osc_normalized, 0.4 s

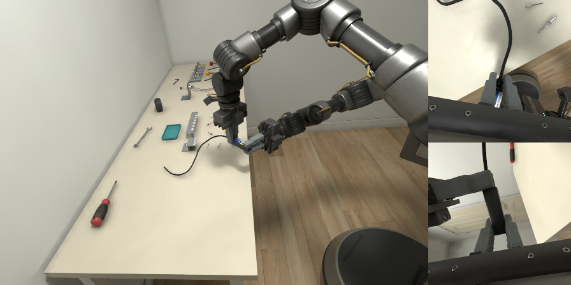R 490 364 125, 15 99 0, 0 0 -100, 19. L 558 365 131, 1 0 -100, 1 -100 0, 13. Camera 49 812 606, 66 -48 -58, -65 -75 -13

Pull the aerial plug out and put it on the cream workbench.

[0.000, 0.000, 0.000, 0.000, 0.000, 0.000, 1.00, 0.025, 0.000, -0.003, 0.000, 0.000, 0.000, 1.00]
